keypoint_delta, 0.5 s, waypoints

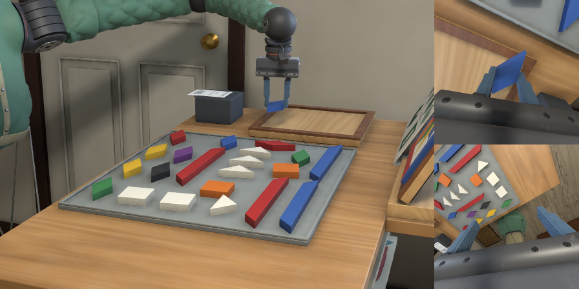R -165 60 1197, 0 100 0, -63 0 -77, 110. L 159 415 1736, -1 100 0, -98 -1 18, 39. Camera 508, 0 29 96, 100 0 0

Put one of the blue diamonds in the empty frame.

R500500499500500501500500501 L577493540512501506491500493
